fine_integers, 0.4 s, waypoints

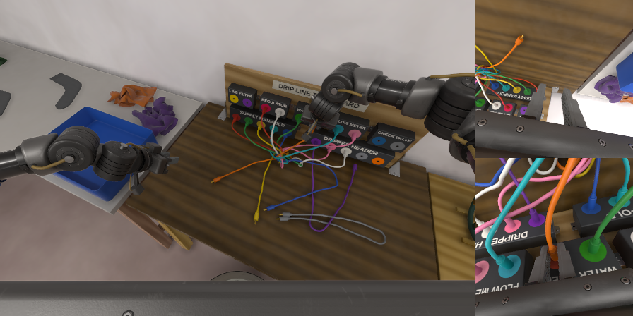R 679 -297 165, 48 -22 -85, 41 91 -1, 14. L 519 221 174, 58 -32 -75, 48 88 0, 28. Base. Head 0 54. Camera 123 0 724, 58 0 -81, 0 -100 0
67931,-29716,16513,5411,25414,-1616,1363,51937,22104,17419,5973,23526,-2260,2782,0,0,0,-13,9476

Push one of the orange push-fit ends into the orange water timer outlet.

67764,-29618,16593,5407,25427,-1618,2765,51962,22107,17406,5972,23527,-2262,2782,0,0,0,-15,9475
